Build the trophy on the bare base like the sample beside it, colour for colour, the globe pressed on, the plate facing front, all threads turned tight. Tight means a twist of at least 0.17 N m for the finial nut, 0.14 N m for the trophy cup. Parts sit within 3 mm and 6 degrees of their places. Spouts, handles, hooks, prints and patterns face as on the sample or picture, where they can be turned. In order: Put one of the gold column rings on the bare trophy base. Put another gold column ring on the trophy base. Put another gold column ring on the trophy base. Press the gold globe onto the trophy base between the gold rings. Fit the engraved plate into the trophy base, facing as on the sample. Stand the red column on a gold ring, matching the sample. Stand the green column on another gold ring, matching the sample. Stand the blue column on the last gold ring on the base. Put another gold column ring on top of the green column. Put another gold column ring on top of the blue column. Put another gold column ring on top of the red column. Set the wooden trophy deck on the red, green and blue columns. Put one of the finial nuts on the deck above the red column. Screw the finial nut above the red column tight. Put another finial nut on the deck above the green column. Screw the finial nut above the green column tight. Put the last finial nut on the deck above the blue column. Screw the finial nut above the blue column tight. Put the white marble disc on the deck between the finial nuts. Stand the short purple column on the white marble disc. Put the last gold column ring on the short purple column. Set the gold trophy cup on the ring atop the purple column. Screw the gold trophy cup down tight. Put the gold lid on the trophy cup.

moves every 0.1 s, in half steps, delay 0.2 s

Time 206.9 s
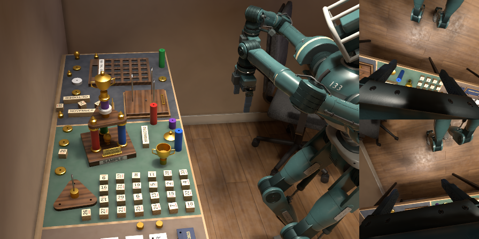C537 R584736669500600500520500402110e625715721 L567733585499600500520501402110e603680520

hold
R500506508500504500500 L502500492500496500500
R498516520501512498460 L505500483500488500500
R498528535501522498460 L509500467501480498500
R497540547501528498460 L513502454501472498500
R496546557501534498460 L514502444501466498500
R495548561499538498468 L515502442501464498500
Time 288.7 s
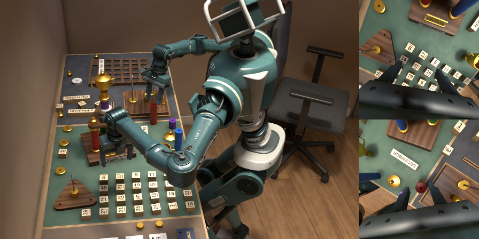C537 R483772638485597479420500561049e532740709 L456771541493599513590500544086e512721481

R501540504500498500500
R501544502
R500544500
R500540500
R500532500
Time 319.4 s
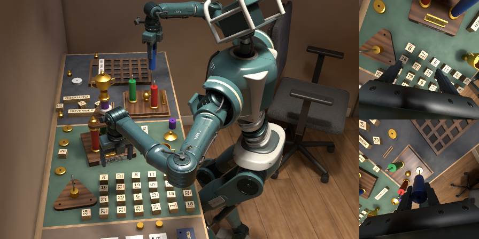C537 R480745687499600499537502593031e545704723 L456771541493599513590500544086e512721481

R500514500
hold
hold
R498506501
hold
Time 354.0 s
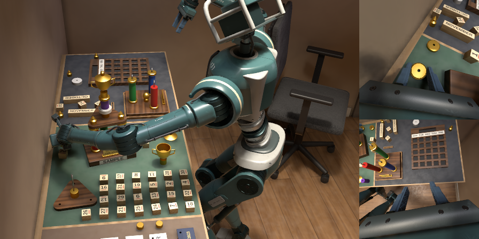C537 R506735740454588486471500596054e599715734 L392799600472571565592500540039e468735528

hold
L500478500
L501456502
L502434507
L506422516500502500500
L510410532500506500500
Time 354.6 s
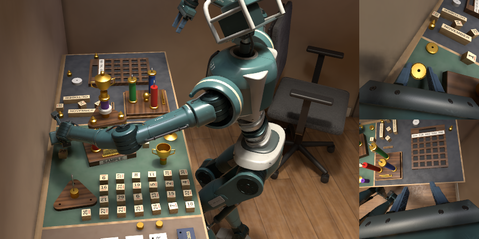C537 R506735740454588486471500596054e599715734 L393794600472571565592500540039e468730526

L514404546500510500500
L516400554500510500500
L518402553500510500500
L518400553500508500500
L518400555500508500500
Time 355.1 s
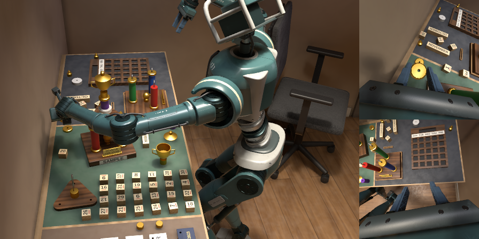C537 R506735740454588486471500596054e599715734 L396769610476571566594500534039e466718527

L516402554500510500500
L516402552500510500500e493452538
L520402554500508500500
L526404555
L539416559502498501500
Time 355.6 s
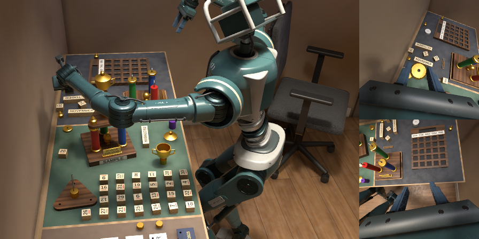C537 R506736740454588486471500596054e599716734 L400743625482571568597500526039e464706536

L555430562502492501500
L572452560500482500500
L584474557500474500500
L590498551500470500500
L595512546500468500500e520436516
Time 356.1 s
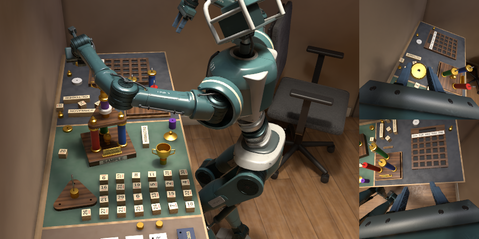C537 R506735740454588486471500596054e599716734 L414724641476571566594500534039e466693540

L598522536501474498500e521440523
L601528531501482498500e516456523
L604536523501494498500e510474522
L606540516501504498500
L606546507501516498500
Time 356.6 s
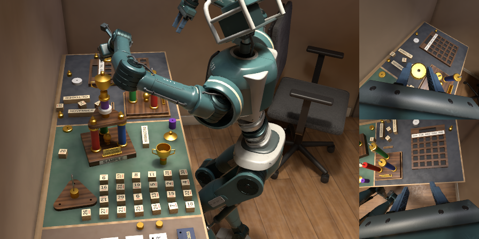C537 R506735740454588486471500596054e599716734 L440729652462570560585501553039e470680546

L603548502501526498500
L601550498501532498500e494512498
L595548494500534500500
L588546492500532500500
L579544493501530498500
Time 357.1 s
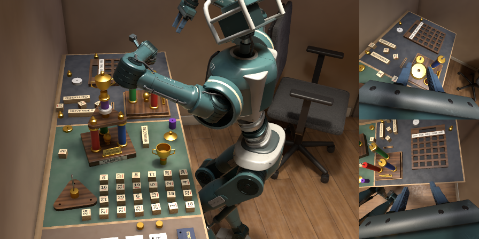C537 R506735740454588486471500596054e599715734 L468741653475570567594500535039e469682546

L559538496499522498500e491518508
L538532498500514500500e495512511
L519522499500508500500e496510507
L507512498
hold
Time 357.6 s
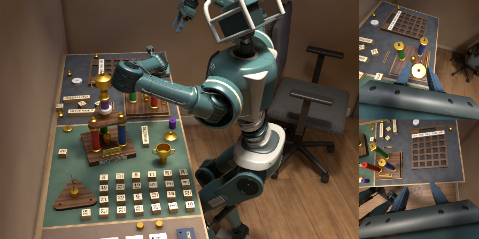C537 R506735740454588486471500596054e599715734 L484752652489570570599500515039e467687547

hold
L500500500
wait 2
L499502510
L498504522
L496504530
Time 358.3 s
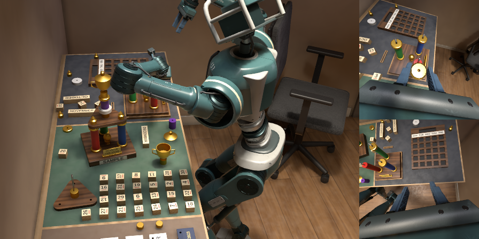C537 R506735740454588486471500596054e599715734 L484753652490571570599500515039e467688548

L495502532
L496502530
L496504528
L497504524
L498504516
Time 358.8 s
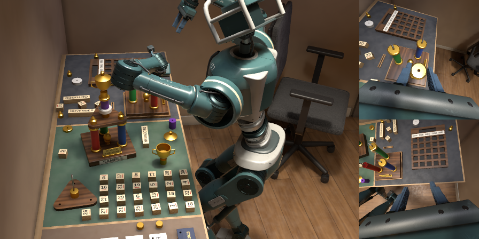C537 R506735740454588486471500596054e599715734 L483754660490571570599500515039e466689556

L500506508
L499510502e500500506
L500512500e500504506
L500512500
L501516498
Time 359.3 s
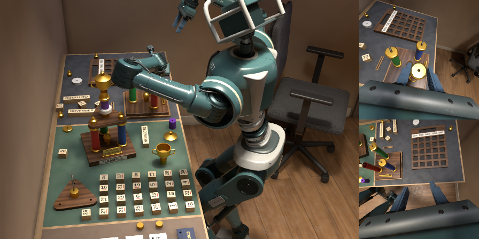C537 R506735740454588486471500596054e599715734 L483756663490571570599500515039e466690558

L501520498
L498520499
L500518500
L500510500
L500504500
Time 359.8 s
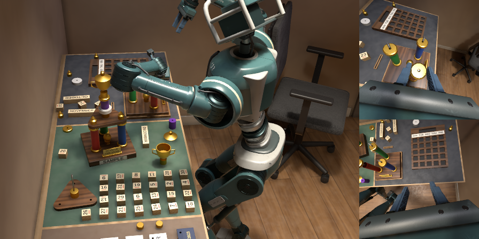C537 R506735740454588486471500596054e599716734 L483760662490571570599500515039e464694559

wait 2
L500506500
L500518500
L500522500
L500518500
L500512500
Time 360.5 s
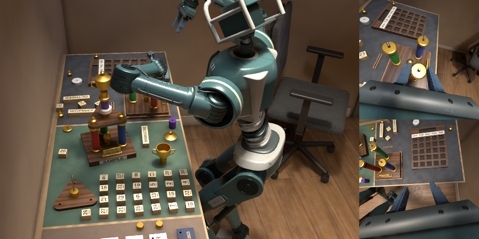C537 R506735740454588486471500596054e599716734 L483763662490571570599500515039e464697559

hold
hold
L500502500500500500515
hold
hold
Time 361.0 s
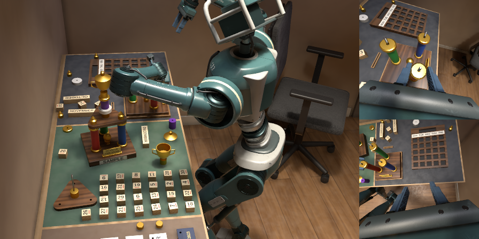C537 R506735740454588486471500596054e599716734 L483765663490571570599500515039e463699559

hold
L501496498
L503482488
L503466476
L500454463499498502500e511456462
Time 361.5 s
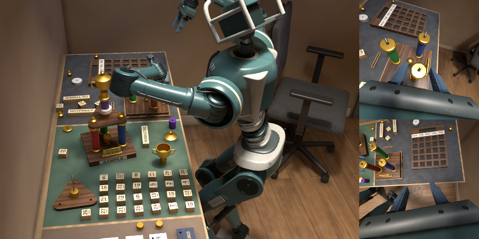C537 R506735740454588486471500596054e599716734 L483764662490571570599500515054e463698558

L497448451498498501500
L488444438494494498500
L478444425490490497500
L470444415488486499500e533454412
L467446412488486499500e537464407
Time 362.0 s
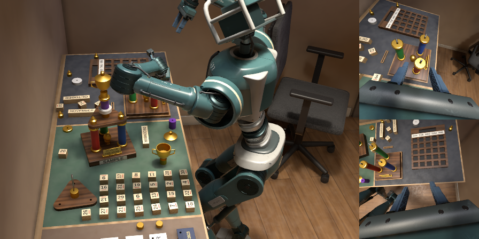C537 R506735740454588486471500596054e599716734 L482752649487572568598500518054e468686543

L466450409488484497500e540478405
L467454405487482496500e541492408
L468460399485480496500e542504410
L469468398485478496500e543514416
L469478396483474493500e541522422
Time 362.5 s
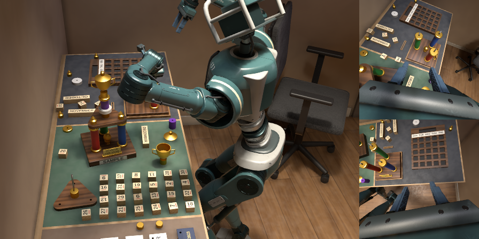C537 R506735740454588486471500596054e599716734 L473738625480579558595500532054e479681518

L471488392481472493500e539528428
L469498389480474490500e538536434
L467508389480478490500e535544441
L464522394479486488500e529550450
L460534399479494488500e524548461
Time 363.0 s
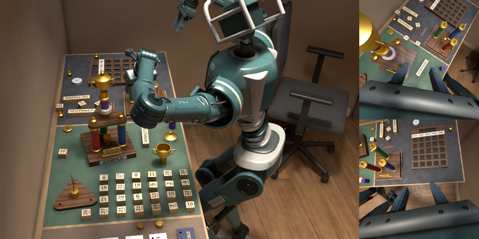C537 R506735740454588486471500596054e599716734 L465735594476589538584500554054e490690499

L456548406477502487500e513546475
L453556418477510487500e504540485
L454560429477516487500e497530495
L457556438478516490500
L469542454485512494500
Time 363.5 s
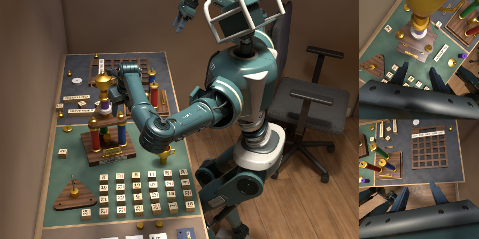C537 R506735740454588486471500596054e599716734 L454747571488597521587500550054e493702492

L479526471491508495500
L489512487494504498500
hold
hold
hold
